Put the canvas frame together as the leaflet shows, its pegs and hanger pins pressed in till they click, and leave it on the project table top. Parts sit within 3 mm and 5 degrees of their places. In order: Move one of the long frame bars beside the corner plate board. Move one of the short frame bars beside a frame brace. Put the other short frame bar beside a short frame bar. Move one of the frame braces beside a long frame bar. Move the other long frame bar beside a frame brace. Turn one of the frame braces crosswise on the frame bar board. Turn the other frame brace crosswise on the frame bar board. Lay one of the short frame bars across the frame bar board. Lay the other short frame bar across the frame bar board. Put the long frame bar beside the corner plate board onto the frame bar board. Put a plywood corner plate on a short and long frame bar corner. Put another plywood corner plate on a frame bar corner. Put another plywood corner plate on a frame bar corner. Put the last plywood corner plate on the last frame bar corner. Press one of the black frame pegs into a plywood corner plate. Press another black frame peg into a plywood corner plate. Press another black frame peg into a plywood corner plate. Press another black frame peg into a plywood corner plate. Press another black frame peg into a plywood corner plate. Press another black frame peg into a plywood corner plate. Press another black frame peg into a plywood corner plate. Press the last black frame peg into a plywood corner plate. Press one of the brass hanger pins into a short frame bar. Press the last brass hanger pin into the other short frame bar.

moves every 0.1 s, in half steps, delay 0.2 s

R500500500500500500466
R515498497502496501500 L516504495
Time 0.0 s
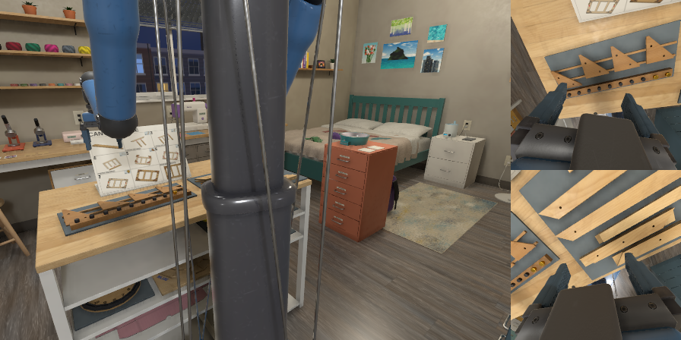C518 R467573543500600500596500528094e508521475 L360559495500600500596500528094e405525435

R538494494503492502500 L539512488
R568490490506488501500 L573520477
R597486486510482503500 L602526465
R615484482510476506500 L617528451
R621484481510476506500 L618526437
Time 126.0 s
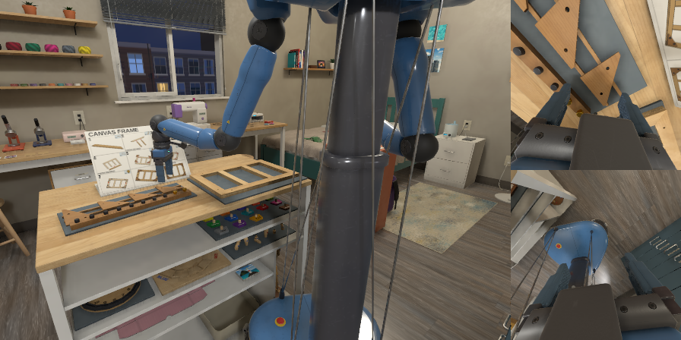C518 R609593523500600500599500510093e622547446 L403599525500600500508500600082e474549490

L499548502
L499532502
L500514500
hold
hold
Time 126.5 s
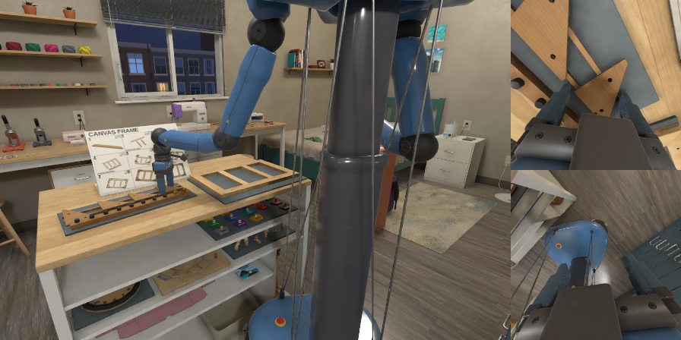C518 R609593523500600500599500510093e622547446 L402613525500600500508500600082e474548490

L500500500500500500460
L500500500500500500460
L500500500500500500460
hold
L500500500500500500460
L500498500500500500490
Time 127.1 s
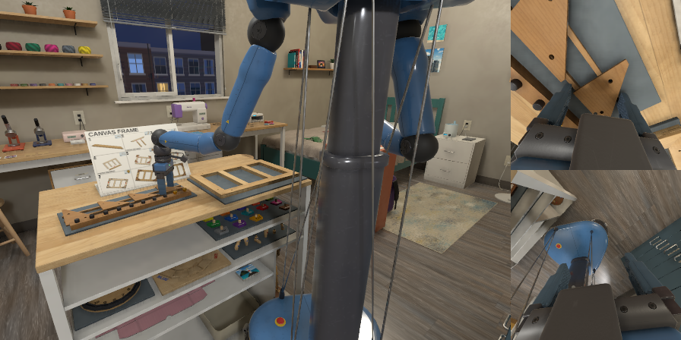C518 R609593523500600500599500510093e622547446 L402614525500600500508500600073e474548490

L500498500500500500490
L500500500500500500490
L500500500
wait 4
L500474500
L506448501500504500500
L527442508500522500500
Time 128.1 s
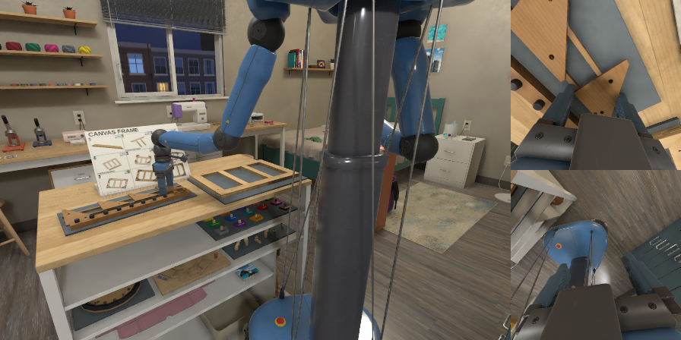C518 R609593523500600500599500510093e622547446 L402614525500600500508500600071e474548490

L551450515500542500500
L569470520498558499500
L580490524498568499500
L587498526501572498500
L587500526501572498500
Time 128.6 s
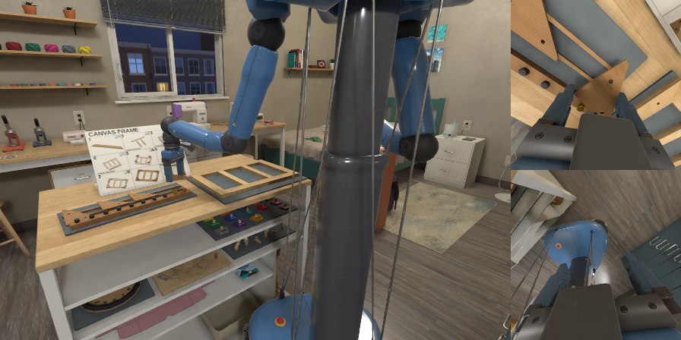C518 R609593523500600500599500510093e622547446 L414601529499600500542500591071e481551489

L587500526500572500500
L587500526498572499500
L585498525498572499500
L584498526501572498500
L586500527501572498500
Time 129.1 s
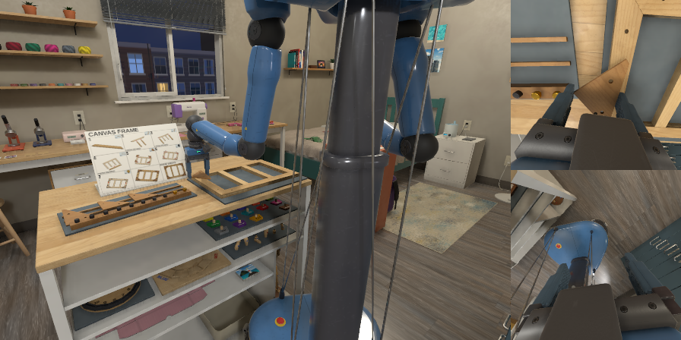C518 R609593523500600500599500510093e622547446 L438601536499600499590501543071e496555484

L584500526501572498500
L585498525500572500500
L585498525500572500500
L587498526501572498500
L586500527499570497500
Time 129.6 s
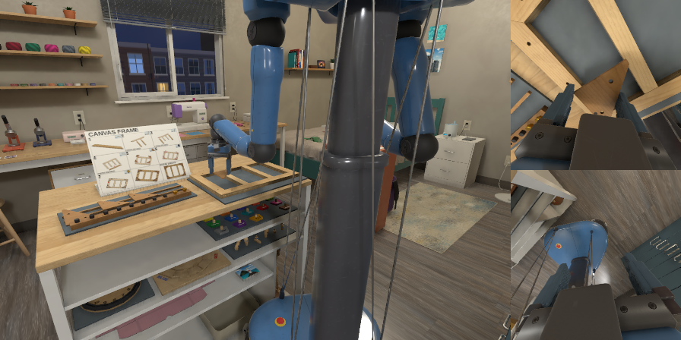C518 R609593523500600500599500510093e622547446 L462600542499600500597501474071e505556478

L584500526500570500500
L584498526501572498500
L586498527501572498500
L586498527500572500500
L584498526500572500500
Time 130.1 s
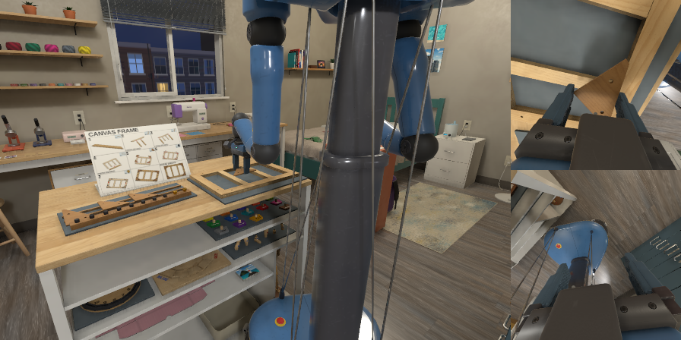C518 R609593523500600500599500510093e622547446 L486600549499600500558500418071e508557474

L584498526499572497500
L586500527499572497500
L586500527501572498500
L586498527501570498500
L586498527500570500500
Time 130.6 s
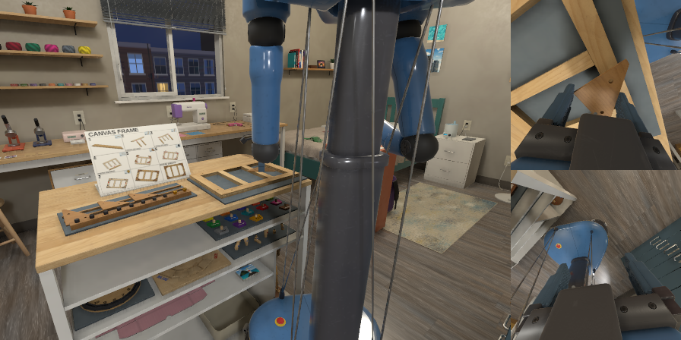C518 R609593523500600500599500510093e622547446 L510600556499600500491500400071e508557477

L586498527500572500500
L586498527501572498500
L584498526499572497500
L584498526500572500500
L586498527500570500500
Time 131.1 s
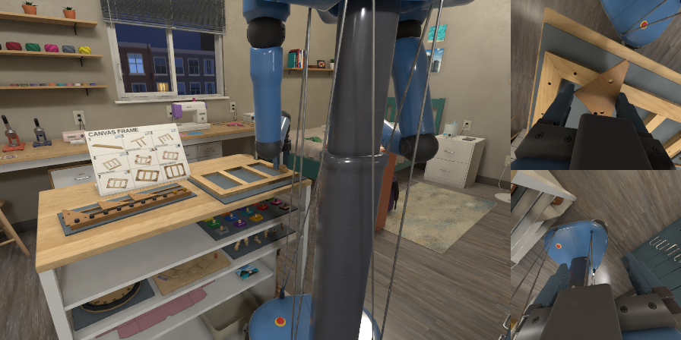C518 R609593523500600500599500510093e622547446 L533600563499600500430500429071e511556486

L587498526501570498500
L587496526501572498500
L580496524500570500500
L566498521500556500500
L547500515501540498500
